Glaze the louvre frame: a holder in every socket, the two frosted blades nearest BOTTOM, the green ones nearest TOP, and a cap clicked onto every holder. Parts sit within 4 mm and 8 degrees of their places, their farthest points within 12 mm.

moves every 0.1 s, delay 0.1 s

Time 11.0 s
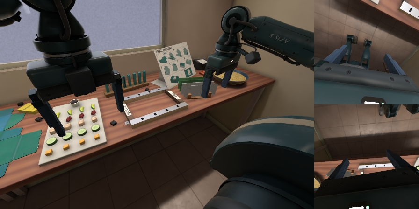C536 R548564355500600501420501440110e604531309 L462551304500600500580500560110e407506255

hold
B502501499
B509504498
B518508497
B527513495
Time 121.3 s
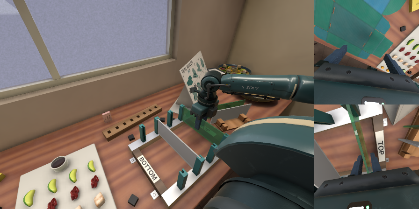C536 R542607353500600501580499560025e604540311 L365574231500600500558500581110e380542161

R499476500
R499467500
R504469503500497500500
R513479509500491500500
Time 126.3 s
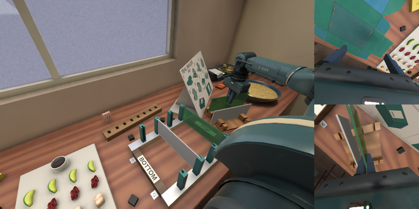C536 R588596390501600501473500596005e601542315 L365574230500600500558500581110e380542161

R481454485500510500500
R474462479500514501500e505499495
R470472476499517501500
R467480475499519500500
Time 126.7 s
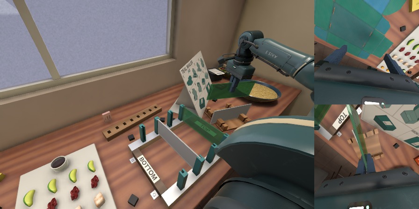C536 R581579384501600501487499599005e602540313 L365573231500600500558500581110e380542161

R466486474499519500500
R467492474500519500500
R467495474500519501500
R466497474499519501500
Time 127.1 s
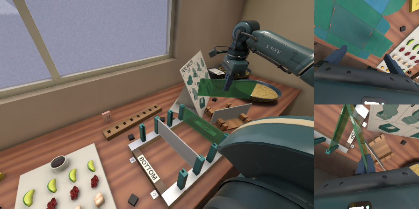C536 R567572374501600501515499599005e604539311 L365573231500600500558500581110e380541161

R467499474499518501500
R467500474500518500500
R467500474500519500500
R467500475499519500500
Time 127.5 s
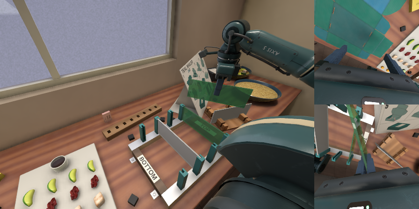C536 R553571362501600501541498591005e604539310 L365573231500600500558500581110e380541161

R467500475499519501500
R467500475500519500500
R468500474500518500500
R470501476500517500500
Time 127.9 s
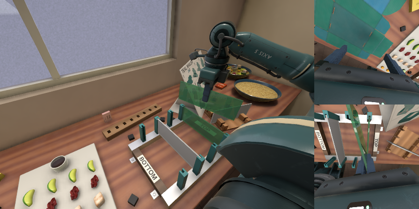C536 R539572352500600501565499576005e601541315 L365573231500600500558500581110e380541161

R473503479500516500500e489504514
R482507486499511500500
R491510493499505501500
R497508498500502501500
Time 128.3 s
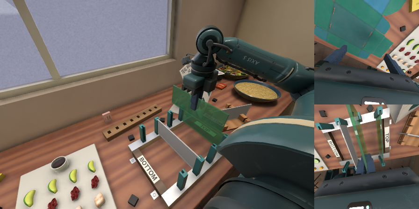C536 R528575343500600501580499560005e597544320 L365574230500600500558500581110e380542161

R500504500
hold
R500500500
hold
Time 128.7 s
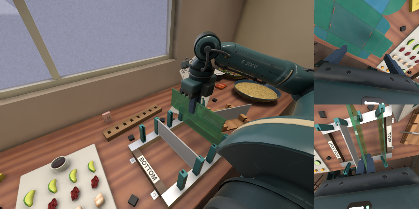C536 R528577342500600501581500559005e597544320 L365574230500600500558500581110e380542161

hold
R500508500
R500516500
R500520500
R500519500
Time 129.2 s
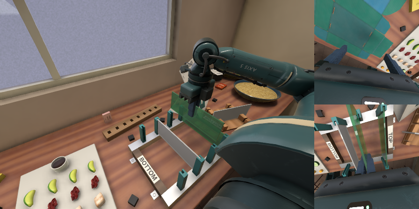C536 R528581342500600501581500559005e598543319 L365574230500600500558500581110e380542161

R500517500
R500516500
R500521499
R500528499
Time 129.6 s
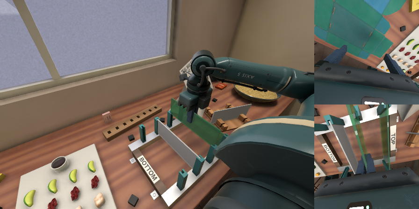C536 R527590343499600502581500559005e599543318 L365574231500600500558500581110e380542161

R501533499
R501533498
R501528498
R501522498
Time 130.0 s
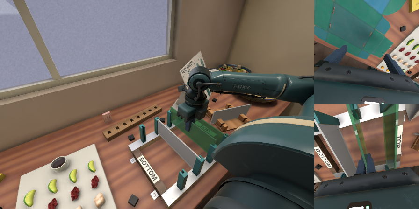C536 R527601343499600501580500559005e599544317 L365574231500600500558500581110e380542161

R501517498
R501515498
R501510499500500500500
R501506499
